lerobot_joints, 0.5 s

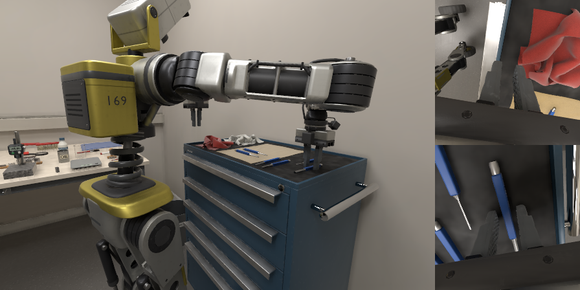R joints 71 74 -77 99 -96 86 43, 417 -401 410, 0 0 -100, -33 -95 0, 24. L joints 99 37 -91 108 -82 92 -37, 411 121 516, 1 0 -100, 95 -31 1, 16. Torso joints 483. Base. Camera -308 -557 614, 78 60 -20, 61 -79 0
{"right_j1.pos": 71.4, "right_j2.pos": 73.9, "right_j3.pos": -77.3, "right_j4.pos": 98.7, "right_j5.pos": -95.6, "right_j6.pos": 85.5, "right_j7.pos": 43.5, "right_grip.pos": 22, "left_j1.pos": 99.4, "left_j2.pos": 37.2, "left_j3.pos": -91.0, "left_j4.pos": 107.8, "left_j5.pos": -81.7, "left_j6.pos": 92.0, "left_j7.pos": -37.4, "left_grip.pos": 15, "t1.pos": 482.9, "forward.pos": 0.0, "left.pos": 0.0, "turn_left.pos": 0.0}

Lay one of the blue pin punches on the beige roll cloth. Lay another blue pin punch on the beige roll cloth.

{"right_j1.pos": 71.4, "right_j2.pos": 73.9, "right_j3.pos": -77.3, "right_j4.pos": 98.7, "right_j5.pos": -95.7, "right_j6.pos": 85.4, "right_j7.pos": 43.5, "right_grip.pos": 0, "left_j1.pos": 99.4, "left_j2.pos": 37.2, "left_j3.pos": -91.0, "left_j4.pos": 107.8, "left_j5.pos": -81.7, "left_j6.pos": 92.0, "left_j7.pos": -37.4, "left_grip.pos": 15, "t1.pos": 482.9, "forward.pos": 0.1, "left.pos": 0.1, "turn_left.pos": 0.0}
